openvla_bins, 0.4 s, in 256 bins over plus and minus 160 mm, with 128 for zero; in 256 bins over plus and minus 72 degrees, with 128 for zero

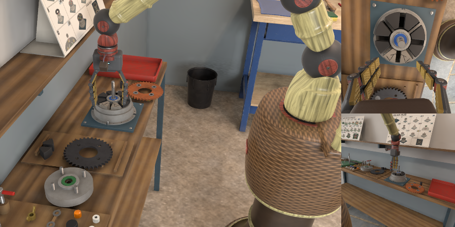R -213 -49 1340, -6 84 54, 100 4 5, 88. Base. Camera 800, 6 -84 -54

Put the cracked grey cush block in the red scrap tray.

128 139 135 129 127 127 171 128 128 128
